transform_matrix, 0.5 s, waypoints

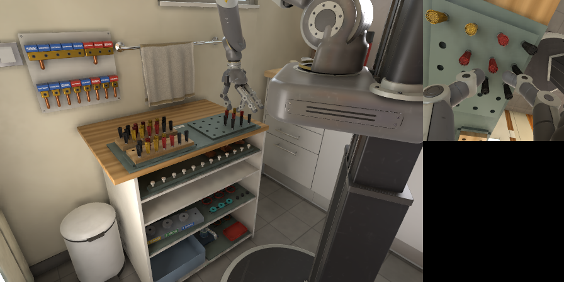R 415 -400 102, -5 2 -100, -97 23 6, 26, tips 0 -25 176, 30 124 157, 0 24 178, -30 124 157. Base. Camera 63 660 485, 36 -82 -45, -91 -40 1
matrix: -0.234 -0.971 -0.054 0.415 -0.972 0.233 0.018 -0.400 -0.005 0.056 -0.998 0.102; gripper: 0.026; thumb: 0.000 -0.025 0.176; index: 0.030 0.124 0.157; middle: 0.000 0.024 0.178; ring: -0.030 0.124 0.157
base: 0.000 0.000 0.000

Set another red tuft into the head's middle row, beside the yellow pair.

matrix: -0.235 -0.970 -0.053 0.415 -0.972 0.235 0.013 -0.402 0.000 0.055 -0.999 0.094; thumb: 0.000 -0.026 0.176; index: 0.030 0.125 0.157
base: 0.000 0.000 -0.001
